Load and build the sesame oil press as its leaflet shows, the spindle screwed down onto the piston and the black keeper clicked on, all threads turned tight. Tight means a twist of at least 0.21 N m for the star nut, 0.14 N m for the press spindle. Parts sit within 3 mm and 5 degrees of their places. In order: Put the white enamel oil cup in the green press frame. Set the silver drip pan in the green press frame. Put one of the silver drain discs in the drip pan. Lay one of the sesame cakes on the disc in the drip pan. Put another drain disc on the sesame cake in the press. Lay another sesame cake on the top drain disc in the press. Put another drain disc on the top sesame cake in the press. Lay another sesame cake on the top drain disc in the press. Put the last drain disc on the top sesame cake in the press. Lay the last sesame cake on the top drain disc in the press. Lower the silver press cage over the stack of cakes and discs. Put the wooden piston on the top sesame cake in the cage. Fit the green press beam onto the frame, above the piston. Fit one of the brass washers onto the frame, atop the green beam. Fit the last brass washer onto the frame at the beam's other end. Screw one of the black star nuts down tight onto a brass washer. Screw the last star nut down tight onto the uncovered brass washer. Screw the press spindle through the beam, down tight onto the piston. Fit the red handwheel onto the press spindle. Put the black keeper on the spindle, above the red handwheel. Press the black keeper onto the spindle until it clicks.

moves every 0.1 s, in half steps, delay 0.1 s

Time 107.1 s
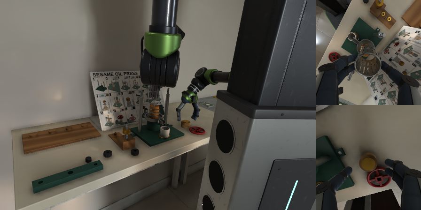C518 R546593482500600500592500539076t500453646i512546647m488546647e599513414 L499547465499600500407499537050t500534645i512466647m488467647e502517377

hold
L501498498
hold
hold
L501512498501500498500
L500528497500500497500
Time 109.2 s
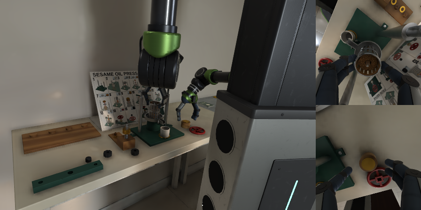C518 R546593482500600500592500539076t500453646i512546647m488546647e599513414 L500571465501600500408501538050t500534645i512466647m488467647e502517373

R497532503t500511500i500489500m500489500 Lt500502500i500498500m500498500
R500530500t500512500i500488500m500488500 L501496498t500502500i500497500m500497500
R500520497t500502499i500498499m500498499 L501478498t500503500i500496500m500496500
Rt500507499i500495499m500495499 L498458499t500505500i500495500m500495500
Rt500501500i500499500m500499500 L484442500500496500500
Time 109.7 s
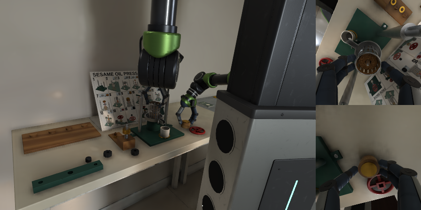C518 R545599482500600500592500539048t500467646i512532647m488532647e598512417 L500569465501600500408501538057t500538645i512463647m488463647e502517373

Rt500506499i500495499m500495499 L463436501503490500500i500498500
Rt500508498i500493499m500493499 L428442503507474501500
Rt500511497i500491498m500491498 L396454500514456501500
L374474492519438502500
R500494500t500510498i500491499m500492499 L368494481520426504500
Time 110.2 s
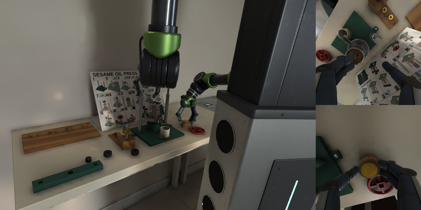C518 R545599482500600500592500539042t500471645i512530646m488529646e598512417 L487558465500600505402499522064t500541645i512460647m488460647e502517373

R500480497 L374516464520420504500
R497462495500502500500 L384536449520418504500
R486436483500504500500i500491498 L405556427520418501500
R470416470500508500500 L423570411518416500500
R454404455500512500500 L443578396515416497500
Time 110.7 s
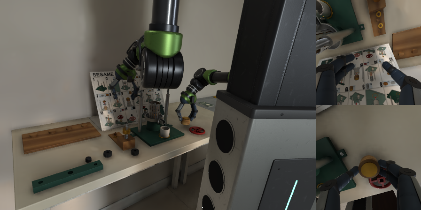C518 R543592481500600500593500537041t500471645i512530647m488529647e599513414 L462564457493598518407500464064t500541645i512460647m488460647e502517370

R442404447502514501500 L457582389514416496500
R433406442502514501500 L466580384511416493500
R428410443500516500500 L473578382506416492500
R423410449500516500500 L477570377503416490500
R419412454499516502500 L479564374502416488500
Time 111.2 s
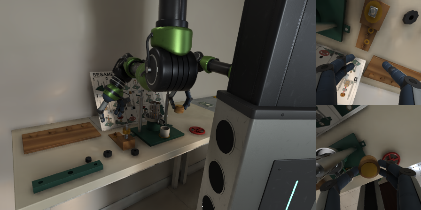C518 R530572470500600501596500527041t500471645i512529647m488529647e600515406 L453581433485597520445509417064t500541645i512460647m488460647e508515360

R411416466499514502500 L479554371500416487500
R404424472497514500500 L476546369496416486500
R395448483498514499500 L473534369493416484500
R395476492498514499500 L470526366491418482500
R414504497500510500500 L467518367492418481500
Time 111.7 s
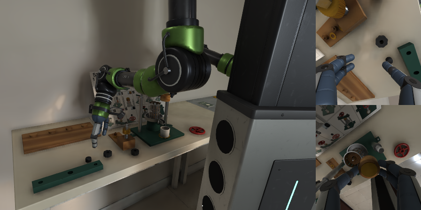C518 R510557464501600500599499517041t500471645i512529647m488529647e592513409 L448591405486599509505510401064t500541645i512460647m488460647e515515359

R443518500 L465514367492420478500
R473518498 L462510367494428479500
R491510498 L464510371494440482500
L470514395496460489500
L479520425498478493500
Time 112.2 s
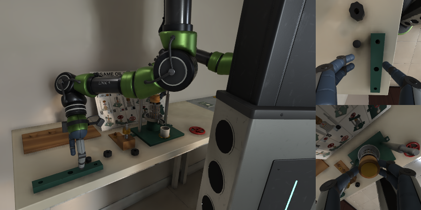C518 R500559464501600500599499513041t500471645i512529647m488529647e585511413 L440595377499600501556502417064t500541645i512460647m488460647e513516370

L489516457
L495508481
hold
hold
hold
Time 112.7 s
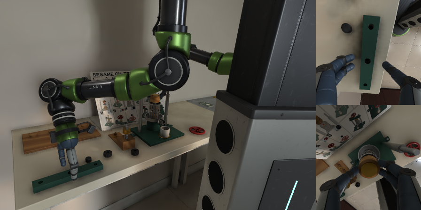C518 R500559464500600500599500513041t500471645i512529647m488529647e585511413 L438598370501600501561500421064t500541645i512460647m488460647e509516372

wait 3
R503498497
hold
hold
R503502497
R503506497501500498500
R503510497
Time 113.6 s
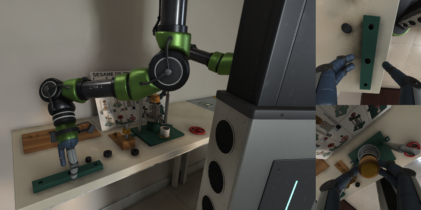C518 R500560464500600500599500514041t500471645i512529647m488529647e585511412 L438598370501600500561500421064t500541645i512460647m488460647e509516372

R503512497
R501512498
R501514498
R501516498
R503516497
